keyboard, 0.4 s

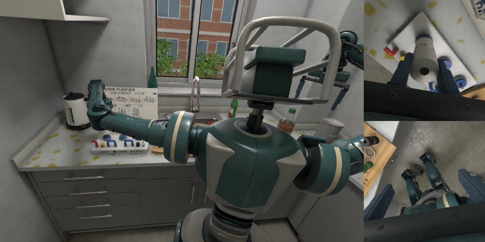R 522 227 603, 0 100 0, 74 0 -67, 110. L -418 521 859, 0 100 0, 73 0 68, 40. Base. Camera 686, 3 50 87, 100 -7 0

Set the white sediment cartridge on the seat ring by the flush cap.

L> d1 f21 s1 x9
